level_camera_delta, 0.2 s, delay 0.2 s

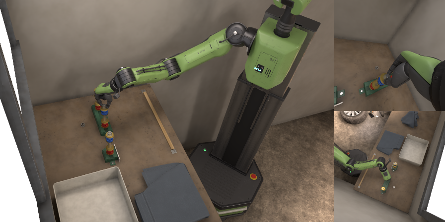R -159 1129 1062, 2 100 -1, -92 2 40, 7, tips 16 32 125, 16 62 126, 7 46 69, -10 42 62. Base. Camera 2109, 8 73 68, 99 -11 0

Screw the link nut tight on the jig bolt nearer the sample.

R500500500500500500503t489499500i510500500m500500500r500500499 B500500500
